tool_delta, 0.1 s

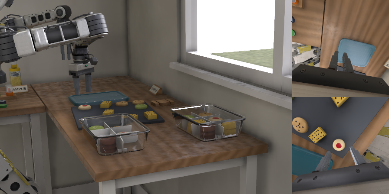R -275 396 1862, 0 100 0, -52 0 -85, 60. L -380 286 2107, 0 100 1, 93 0 36, 15. Base. Camera 1268, -1 22 97, 100 3 0

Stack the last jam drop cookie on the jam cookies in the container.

R497493516501499500500 L500500500
